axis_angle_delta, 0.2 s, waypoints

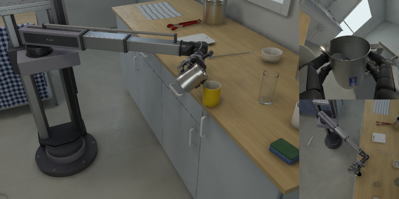R 847 618 150, 79 -61 -5, -36 -54 76, 76, tips 18 -47 147, 18 46 147, -18 47 147, -18 -49 147. Camera 1824 69 792, -78 28 -56, 36 93 -4

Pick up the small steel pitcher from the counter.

position: 0.0 0.0 0.3; rotation: -0.92 0.39 0.00 1.1; gripper: 6.1; thumb: 0.0 3.6 -0.8; index: 0.0 -5.2 -1.7; middle: 0.0 -5.3 -1.7; ring: 0.0 5.6 -1.8
